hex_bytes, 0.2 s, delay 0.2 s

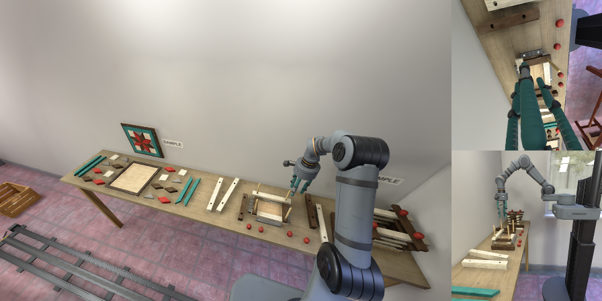R 373 675 485, 0 100 0, 26 0 -97, 49. Base. Camera 869, 0 64 77, 100 0 0

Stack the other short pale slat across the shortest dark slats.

96CA088D37F47EF4BE9EF800800800
